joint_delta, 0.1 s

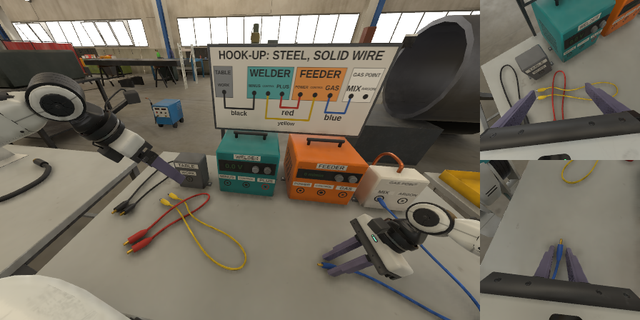R joints 85 41 -104 88 117 -61 -75, 452 -108 18, -18 46 -87, 93 36 0, 29. L joints 98 100 -75 129 93 -82 22, 389 400 237, 47 -7 -88, -15 -99 0, 128. Torso joints 360. Base. Head 26 35. Camera 150 38 527, 74 36 -57, 43 -90 0

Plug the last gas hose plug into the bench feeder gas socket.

R500500500500500500500471 B500500500
